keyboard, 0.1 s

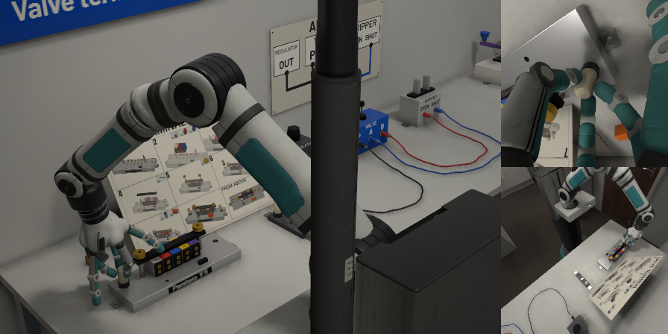R -309 865 1249, 21 97 12, -71 7 70, 19, tips 0 -18 147, 89 -29 145, 15 10 145, -6 16 146, -89 -29 145. Base. Camera 935, -2 45 89, 100 3 0

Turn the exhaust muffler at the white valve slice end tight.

> middle -1 0 0
